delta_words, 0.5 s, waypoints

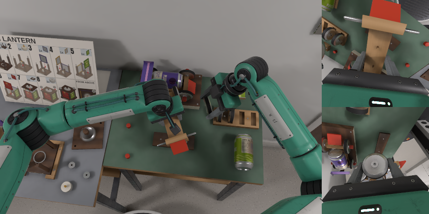R 117 844 390, -49 87 -9, 21 2 -98, 64. L -4 890 363, 18 98 5, -95 19 -25, 51. Camera 1046, -4 91 42, 100 4 0

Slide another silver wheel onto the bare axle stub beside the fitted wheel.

R left 37 up 8 near 8 tipaway 0 close 10 L up 1 tipaway 0 close 10
